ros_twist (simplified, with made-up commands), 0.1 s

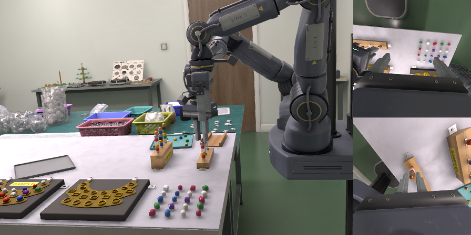R 403 167 960, 0 0 -100, 92 -40 0, 17. L 363 331 1079, 0 0 -100, 0 100 0, 110. Base. Camera 208 1390 1297, 22 -95 -21, -98 -20 -8

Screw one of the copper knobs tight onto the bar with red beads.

right_twist: {linear: {x: 0.000, y: 0.000, z: 0.000}, angular: {x: 0.00, y: 0.00, z: 0.00}}
right_gripper: {position: 0.008}
left_twist: {linear: {x: 0.000, y: 0.000, z: 0.000}, angular: {x: 0.00, y: 0.00, z: 0.00}}
left_gripper: {position: 0.110}
cmd_vel: {linear: {x: 0.000, y: 0.000}, angular: {z: 0.00}}
